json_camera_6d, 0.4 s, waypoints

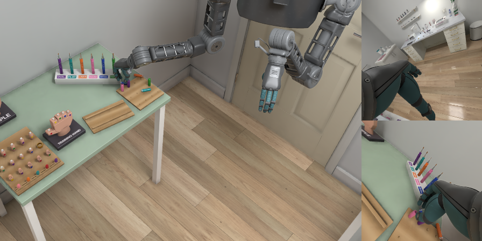R -272 -192 2051, -8 64 76, -79 -51 35, 19, tips 15 30 124, 23 63 125, 6 64 126, -10 40 66. L 307 -85 1635, -7 65 76, 19 -74 65, 96, tips 15 12 123, 21 -106 124, 4 -106 125, -13 -107 122. Base. Camera 2301, 7 -65 -76
{"right": {"position": [-0.272, -0.192, 2.051], "rotation": [-0.611, 0.573, -0.546, -0.788, -0.509, 0.347], "gripper": 0.019, "thumb": [0.015, 0.030, 0.124], "index": [0.023, 0.063, 0.125], "middle": [0.006, 0.064, 0.126], "ring": [-0.010, 0.040, 0.066]}, "left": {"position": [0.307, -0.085, 1.635], "rotation": [-0.979, -0.193, 0.071, 0.193, -0.739, 0.646], "gripper": 0.096, "thumb": [0.015, 0.012, 0.123], "index": [0.021, -0.106, 0.124], "middle": [0.004, -0.106, 0.125], "ring": [-0.013, -0.107, 0.122]}, "base": [0.000, 0.000, 0.000]}

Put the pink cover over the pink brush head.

{"right": {"position": [-0.276, -0.167, 2.078], "rotation": [-0.600, 0.574, -0.558, -0.797, -0.493, 0.350], "gripper": 0.019, "thumb": [0.014, 0.030, 0.124], "index": [0.023, 0.063, 0.125], "middle": [0.006, 0.064, 0.126], "ring": [-0.010, 0.040, 0.066]}, "left": {"position": [0.307, -0.085, 1.635], "rotation": [-0.979, -0.193, 0.072, 0.193, -0.738, 0.646], "gripper": 0.096, "thumb": [0.015, 0.012, 0.123], "index": [0.021, -0.106, 0.124], "middle": [0.004, -0.106, 0.125], "ring": [-0.013, -0.107, 0.122]}, "base": [0.000, 0.000, 0.000]}
